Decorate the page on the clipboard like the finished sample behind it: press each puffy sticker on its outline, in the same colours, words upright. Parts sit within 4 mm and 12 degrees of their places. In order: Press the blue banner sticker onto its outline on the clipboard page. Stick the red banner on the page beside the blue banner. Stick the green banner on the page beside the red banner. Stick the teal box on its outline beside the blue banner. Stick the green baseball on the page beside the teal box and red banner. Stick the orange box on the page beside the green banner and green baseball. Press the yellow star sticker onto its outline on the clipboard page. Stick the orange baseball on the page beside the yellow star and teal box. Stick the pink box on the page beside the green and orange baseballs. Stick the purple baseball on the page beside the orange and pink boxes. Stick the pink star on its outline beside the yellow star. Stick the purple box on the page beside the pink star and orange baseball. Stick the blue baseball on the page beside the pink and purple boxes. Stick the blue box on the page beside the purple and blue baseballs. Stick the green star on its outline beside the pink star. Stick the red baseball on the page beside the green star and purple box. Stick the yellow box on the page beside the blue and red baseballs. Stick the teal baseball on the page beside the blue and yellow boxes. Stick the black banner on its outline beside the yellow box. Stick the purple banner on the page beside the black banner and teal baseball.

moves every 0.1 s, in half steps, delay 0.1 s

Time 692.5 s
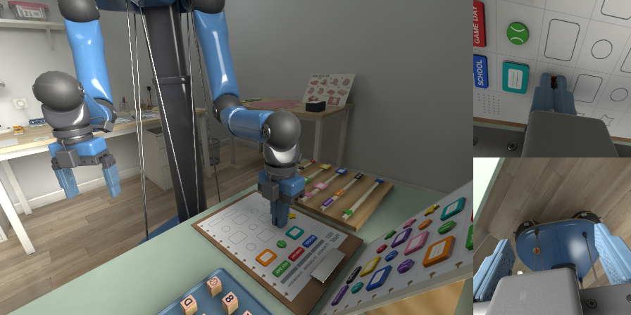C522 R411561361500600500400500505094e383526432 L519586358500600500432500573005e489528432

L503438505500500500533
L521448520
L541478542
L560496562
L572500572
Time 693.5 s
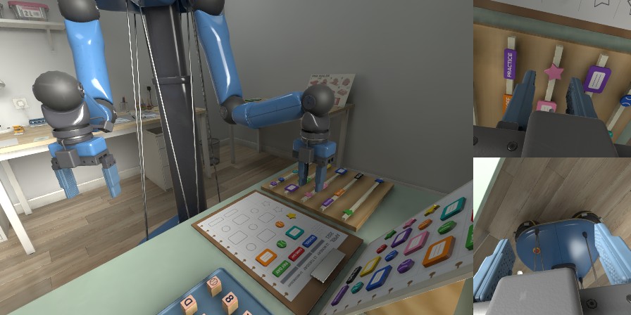C522 R411561361500600500400500505094e383526432 L547576385500600500432500573038e494531443

L552500552
L529500530
hold
hold
hold
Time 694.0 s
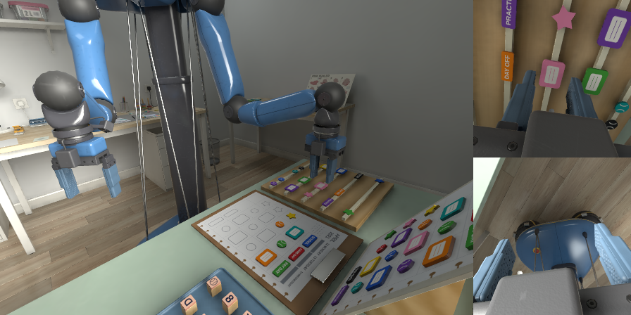C522 R411561361500600500400500505094e383526432 L556576395500600500432500573038e496531446

L500516500
L500532500
L500532500
L500522500
L500512500
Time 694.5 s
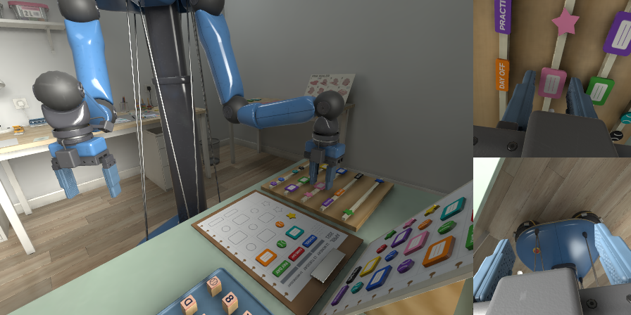C522 R411561361500600500400500505094e383526432 L556583394500600500432500573038e496531446

hold
hold
L500498500500502500462
hold
L500500500500500500500
hold
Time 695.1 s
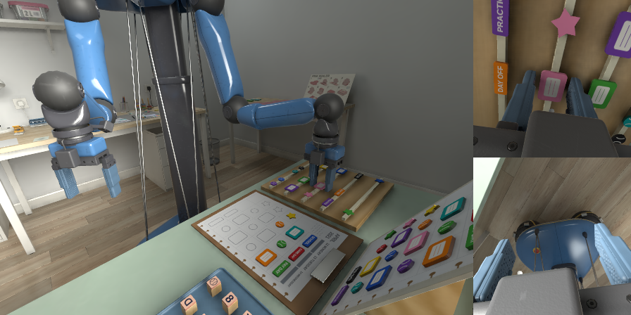C522 R411561361500600500400500505094e383526432 L556583394500600500433500574038e496531446

hold
hold
L500496500
L500488500
L496478499
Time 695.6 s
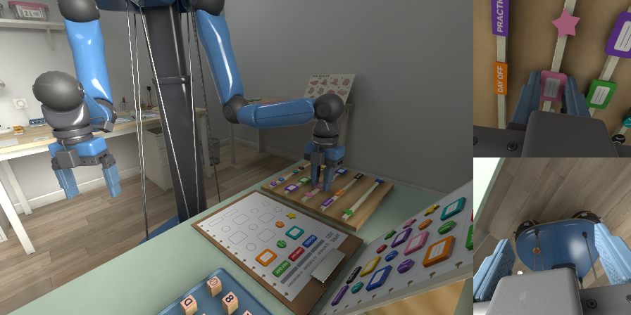C522 R411561361500600500400500505094e383526432 L556583394500600500432500574027e496531446

L484472487
L469472470
L452480451
L438490440
L432496435
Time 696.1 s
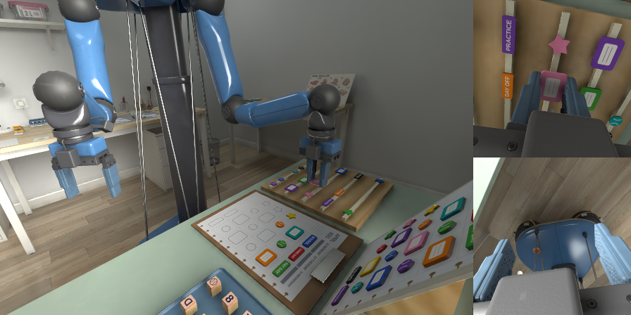C522 R411561361500600500400500505094e383526432 L549577388500600500432500574027e494531445

L433498433
L433500433
L431500435
L432500435
L432500435
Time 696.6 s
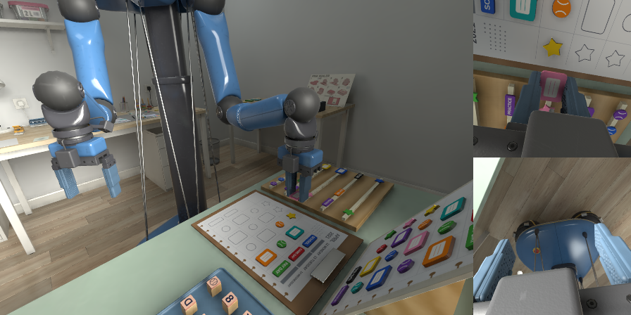C522 R411561361500600500400500505094e383526432 L530576370500600501432500574027e491530438

L432504435
L434512435
L445518445
L456518460
L477512480
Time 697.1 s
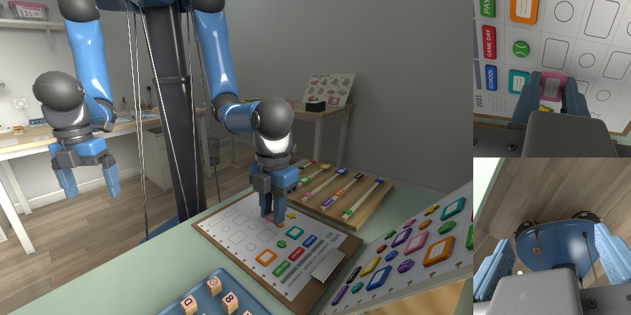C522 R411561361500600500400500505094e383526432 L513579352500600501432500574027e488527428

L493504493
L500498500
hold
L500502502
L500518500
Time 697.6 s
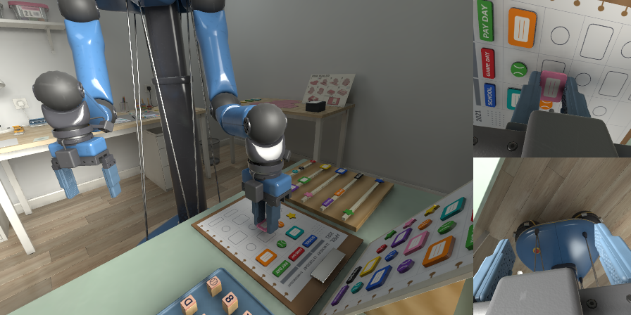C522 R411561361500600500400500505094e383526432 L510580350500600500432500574027e487526426

L500534500
L500528500
L500514500498500500510
L500504500500500500508
L500500500500500500500
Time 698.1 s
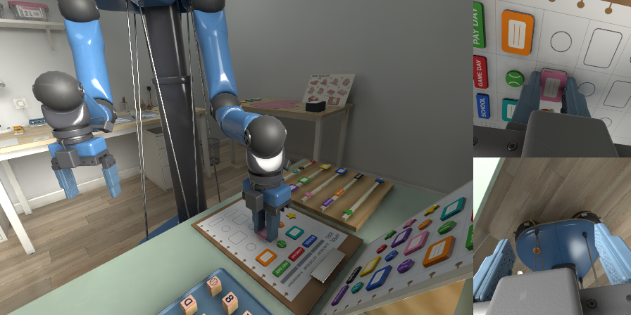C522 R411561361500600500400500505094e383526432 L510586349500600500432500574027e487526426

hold
hold
L500496500
L500492502
L500492502
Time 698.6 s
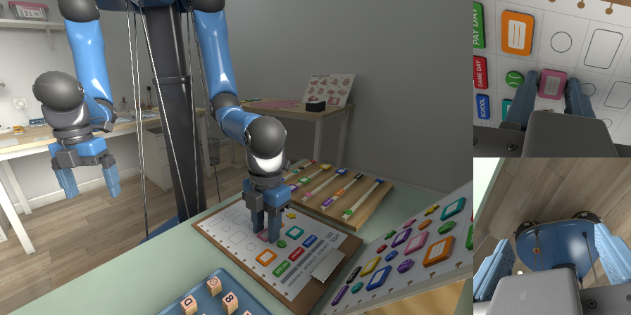C522 R411561361500600500400500505094e383526432 L510586349500600500432500574035e487526426

hold
hold
L500498500500500500477
hold
hold
hold
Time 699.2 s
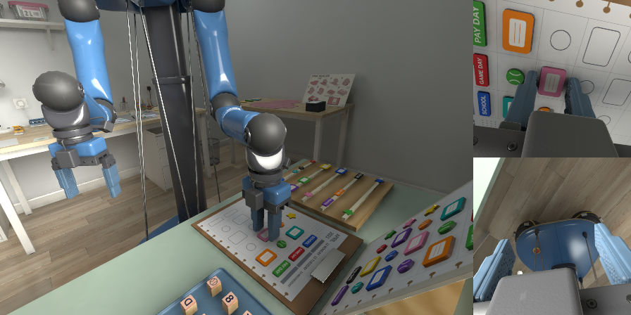C522 R411561361500600500400500505094e383526432 L510585350500600500432500574029e487526426

hold
hold
hold
L500502500
L500504500
L500504500
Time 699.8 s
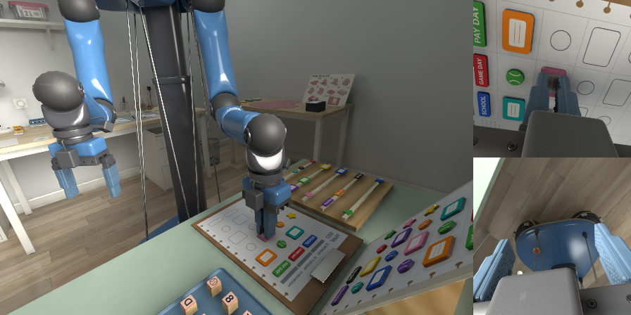C522 R411561361500600500400500505094e383526432 L510585350500600500432500574012e487526426

hold
L500502502
hold
hold
L500504500
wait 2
L502468500
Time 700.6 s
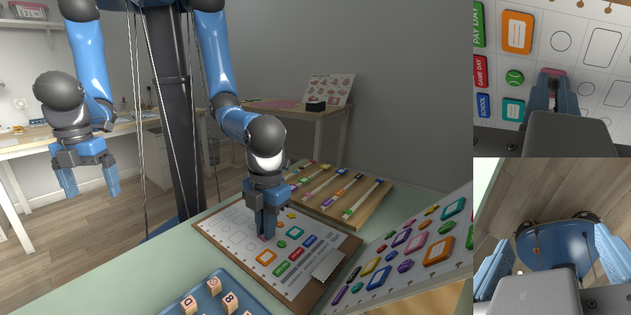C522 R411561361500600500400500505094e383526432 L510586350500600500432500574012e487526426

L501436504500500500518
L506448523
L510478548
L516496570
L520500583
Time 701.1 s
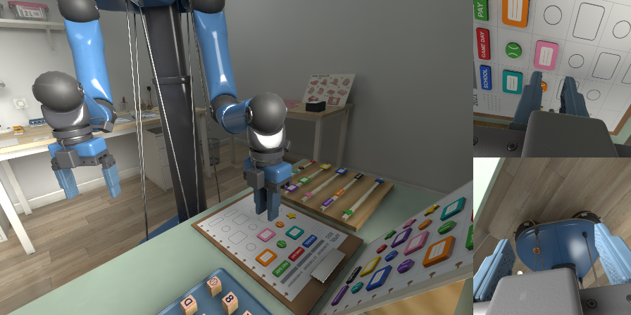C522 R411561361500600500400500505094e383526432 L512576359500600500432500574030e486529434

L521500589
L521500589
L521500589
L521500589
L521500587
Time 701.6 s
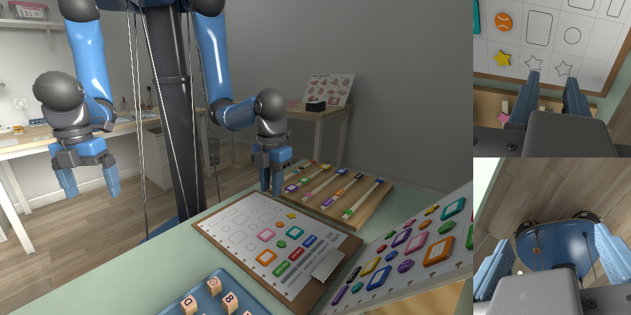C522 R411561361500600500400500505094e383526432 L517576381500600499432500574030e483533450

L519500585
L517500574
L514500559
L508500534
hold
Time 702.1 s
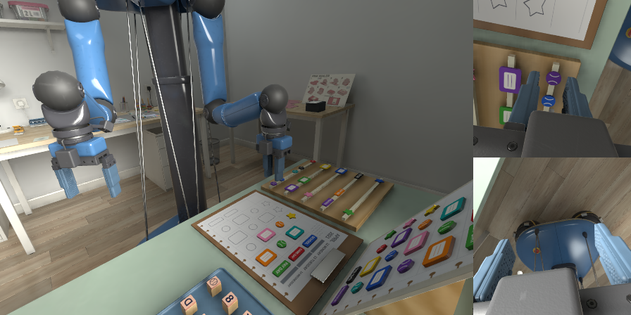C522 R411561361500600500400500505094e383526432 L522576401500600499432500574030e476535464

hold
hold
L500516500
L500532502
L500532502
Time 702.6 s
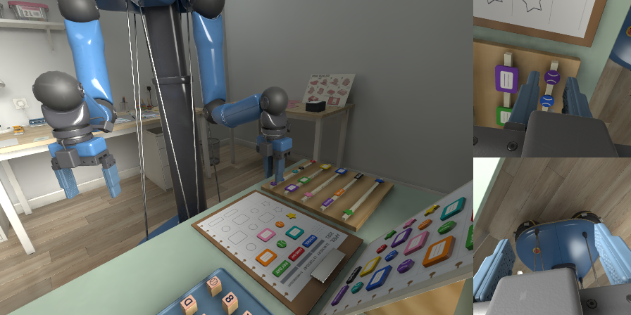C522 R411561361500600500400500505094e383526432 L522580401500600500432500574030e475535465

L500524500
L500512500
hold
hold
L500500500500500500470
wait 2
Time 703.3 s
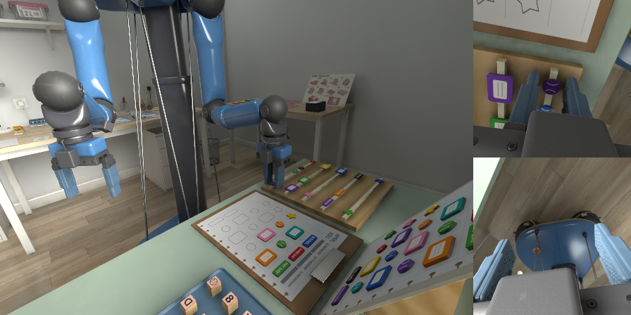C522 R411561361500600500400500505094e383526432 L522583401500600500432500574030e475535465

hold
hold
hold
L500492500
L500482500
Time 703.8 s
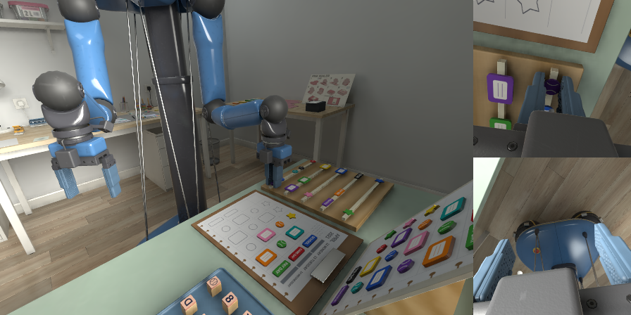C522 R411561361500600500400500505094e383526432 L522583401500600500432500574018e475535465

L496474489
L489472472
L481476448
L475486426
L471494413
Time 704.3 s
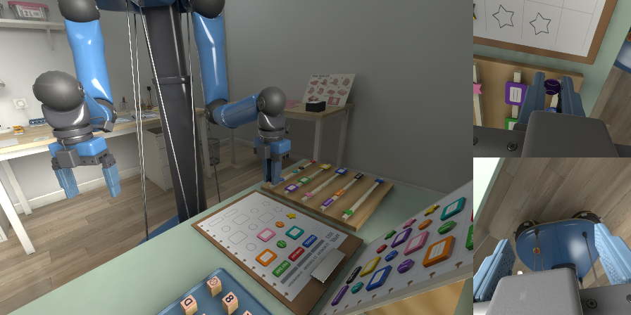C522 R411561361500600500400500505094e383526432 L519577393500600500432500574018e478535461

L467498411
L467498411
L469498411
L469498411
L469500413
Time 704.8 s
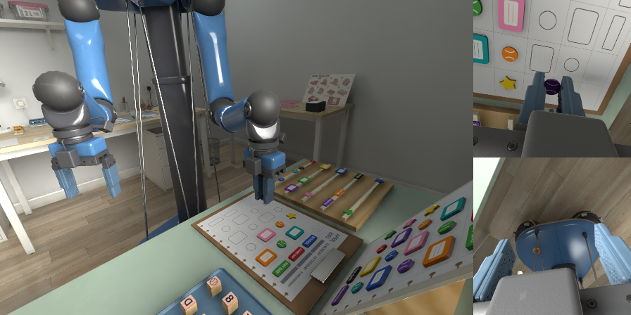C522 R411561361500600500400500505094e383526432 L510576368500600501432500574018e484532444

L469502413
L469508411
L472514420
L475518437
L485516459
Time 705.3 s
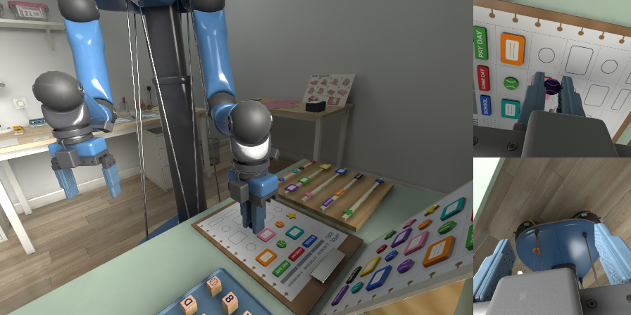C522 R411562361500600500400500505094e383526432 L502579345500600501432500574018e485526424

L495506483
hold
hold
L500500502
hold
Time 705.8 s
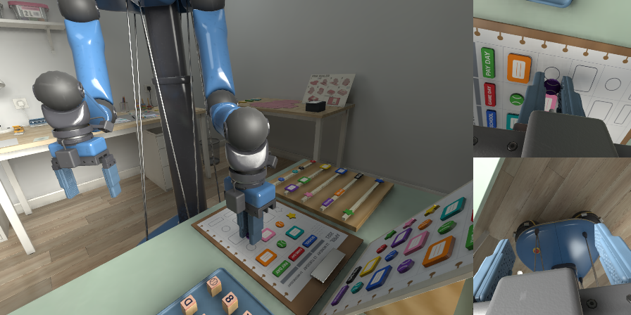C522 R411561361500600500400500505094e383526432 L500580341500600500432500574018e485523420

L500504500
L500518500500498500500
L502532500
L502528502
L500514500500500500510
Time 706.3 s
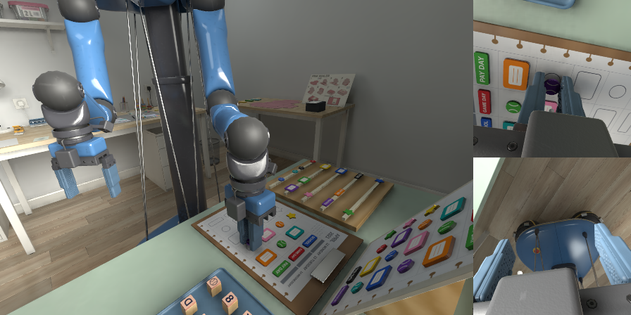C522 R411561361500600500400500505094e383526432 L501586341500600500432500573018e485523420

L500504500500500500508
hold
hold
hold
L500496500
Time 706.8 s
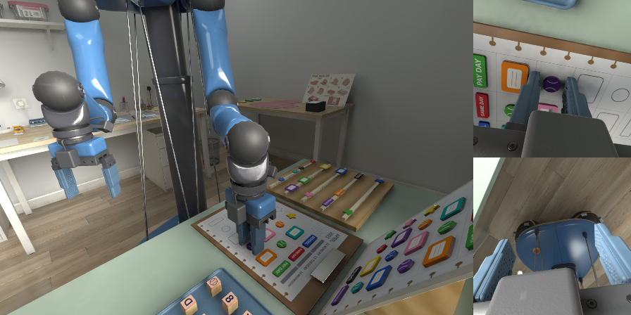C522 R411561361500600500400500505094e383526432 L501586341500600500432500573026e485523420

L500492500
L498492500
hold
hold
L500500502500500500481
hold
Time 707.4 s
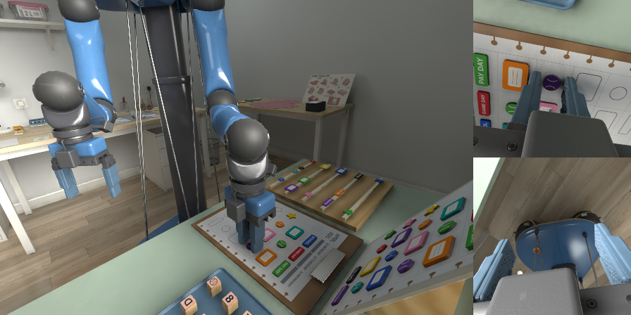C522 R411561361500600500400500505094e383526432 L500585341500600500432500573026e485523420

hold
hold
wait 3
L500500500
L500502500
L500504500
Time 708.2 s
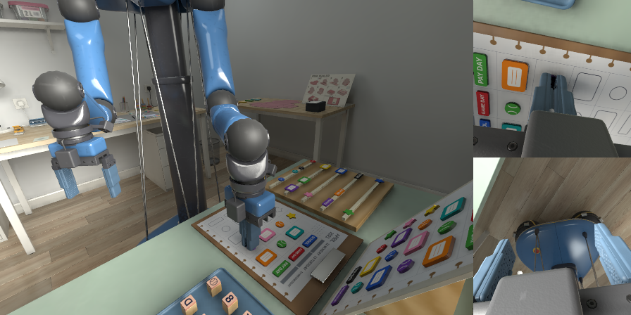C522 R411561361500600500400500505094e383526432 L500585341500600500432500573005e485523420

hold
L500502500
hold
L500504500
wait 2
L500468500
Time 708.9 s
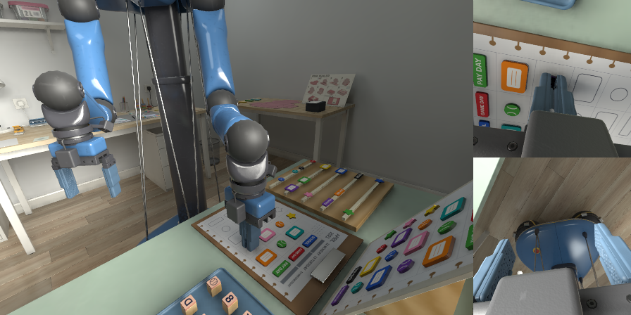C522 R411561361500600500400500505094e383526432 L500586341500600500432500573005e485523420

L504436503500500500529
L519448518
L538480539
L557496557
L569500567
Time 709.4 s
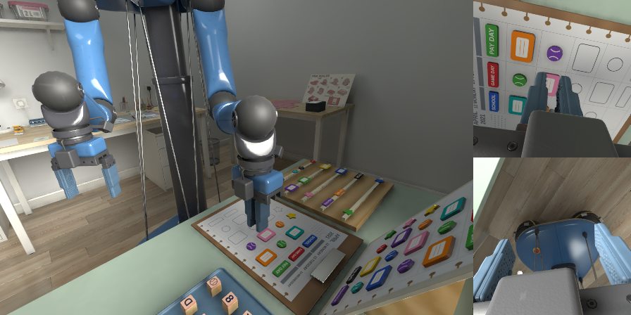C522 R411561361500600500400500505094e383526432 L508576349500600500432500573029e487526426

L574500572
L574500572
L574500572
L575500570
L573500570
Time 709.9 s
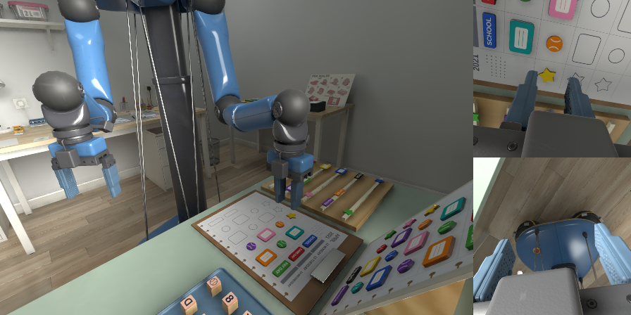C522 R411561361500600500400500505094e383526432 L529576369500600500432500573034e491530438

L571500570
L562498562
L550500550502502498500
L528500527
hold
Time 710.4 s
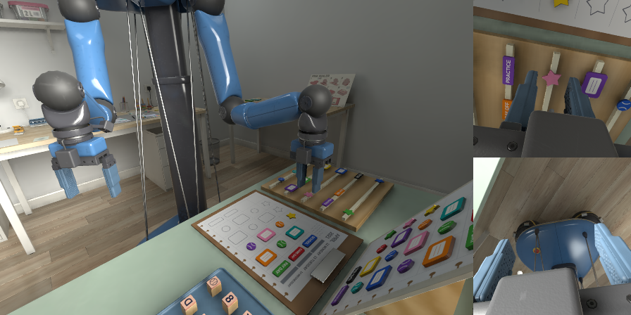C522 R411561361500600500400500505094e383526432 L543576383500600500432500574034e493531443

hold
hold
L500516498
L500532498
L500532500
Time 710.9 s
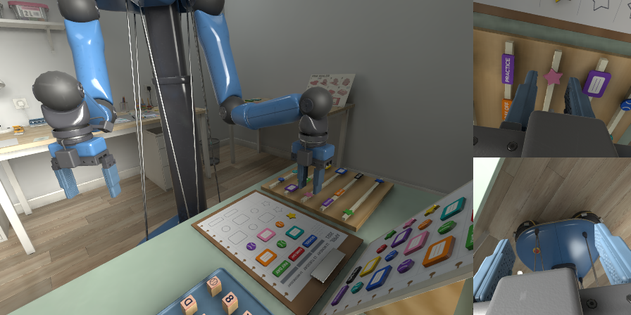C522 R411561361500600500400500505094e383526432 L544580383500600501433500574034e493531443

L500522500
L500512502
hold
hold
L500498500498500500466
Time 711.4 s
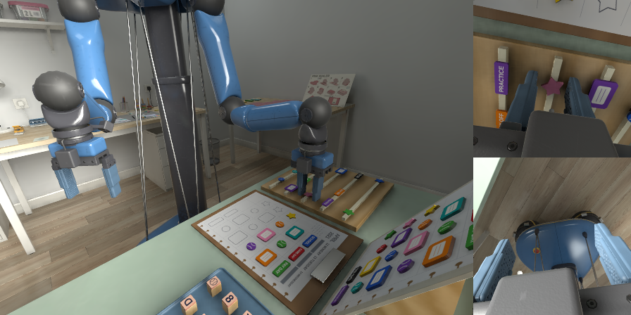C522 R411561361500600500400500505094e383526432 L544583383500600501432500574034e493531444

hold
hold
hold
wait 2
L500498500
L500488500
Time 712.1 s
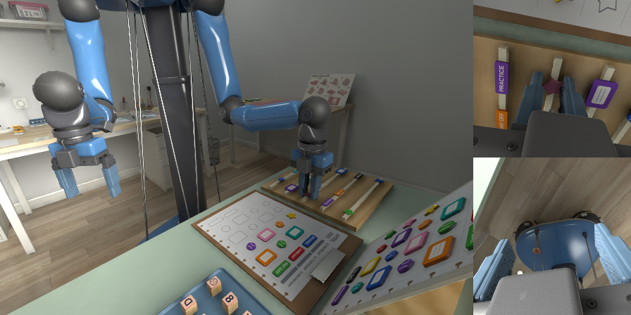C522 R411561361500600500400500505094e383526432 L544583383500600500432500574022e492531444

L496476497
L477470492
L455472482
L428486471
L413500466
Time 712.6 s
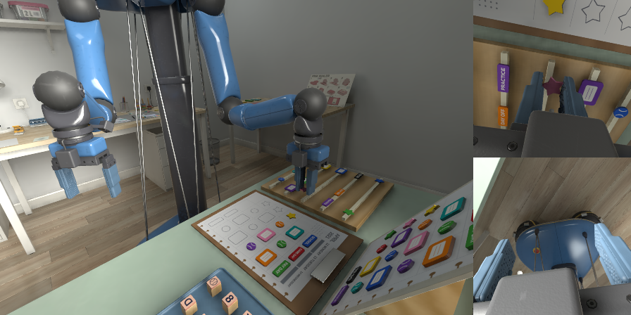C522 R411561361500600500400500505094e383526432 L537577380501600500432501574022e489532444

L420514469
L438522475
L466518488
L491506496500500502500
hold
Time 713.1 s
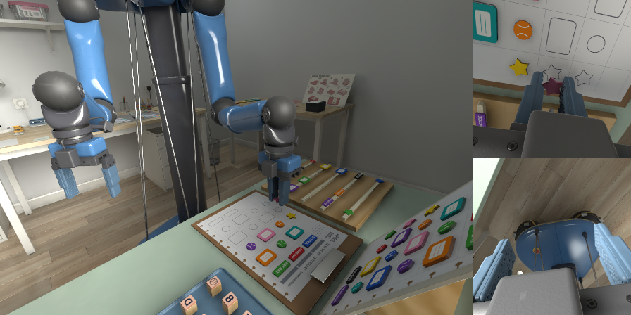C522 R411561361500600500400500505094e383526432 L520580374501600500433500574022e485532445

hold
hold
hold
L500518500
L500536500
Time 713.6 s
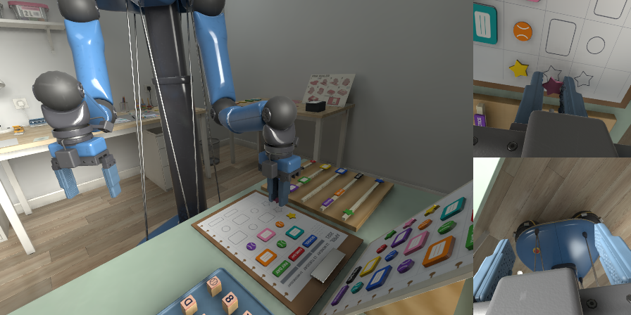C522 R411561361500600500400500505094e383526432 L521581373500600500432500574022e486532445

L500530500
L500514500500500500510
L500504500500500500509
hold
hold
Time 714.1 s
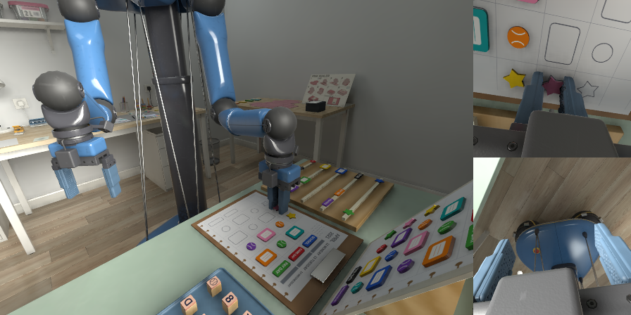C522 R411561361500600500400500505094e383526432 L521586373500600500432500574026e486532445

hold
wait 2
L500494500
L500492500
L500492500
hold
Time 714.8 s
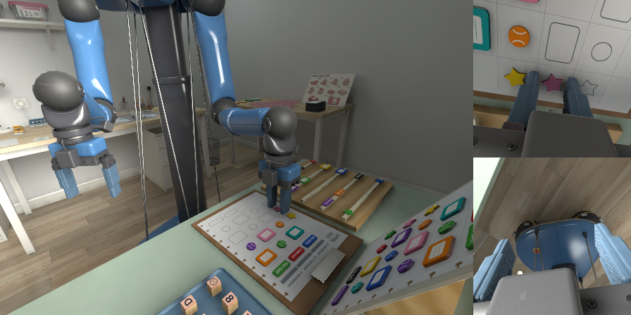C522 R411561361500600500400500505094e383526432 L521585373500600500432500574031e486532445

hold
L500500500500500500476
hold
hold
hold
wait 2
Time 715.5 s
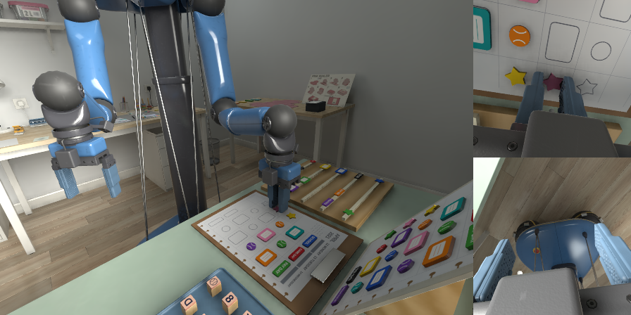C522 R411561361500600500400500505094e383526432 L521585373500600500432500574007e486532445

hold
L500502500
L500504500
hold
L500502502
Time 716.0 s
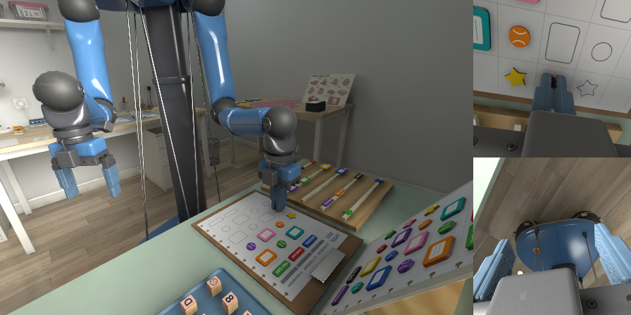C522 R411561361500600500400500505094e383526432 L521586373500600500433500574004e486532445

hold
L500502500
L500504500
hold
hold
L500468500
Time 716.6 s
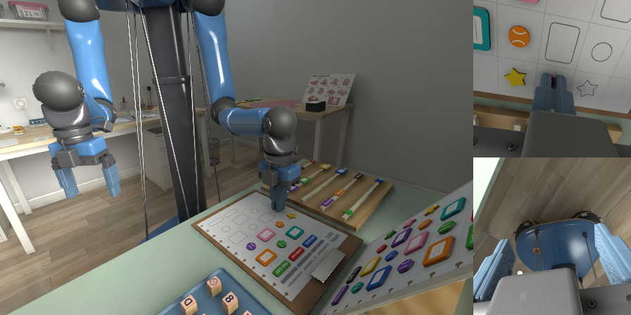C522 R411561361500600500400500505094e383526432 L521586373500600500432500574004e486532445

L503436505500500500534
L515448521
L527480543
L540494562
L548498574
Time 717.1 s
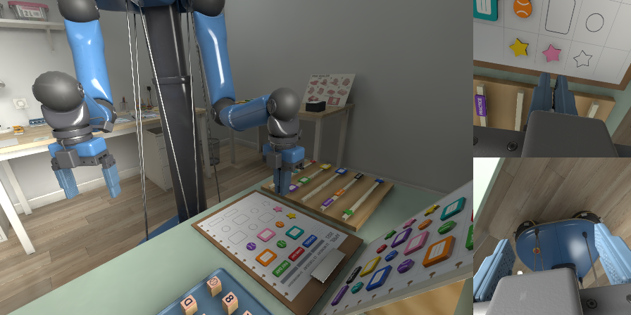C522 R411561361500600500400500505094e383526432 L526576382500600500432500574021e485533449

L544500569
L535500553
L519500528
hold
hold
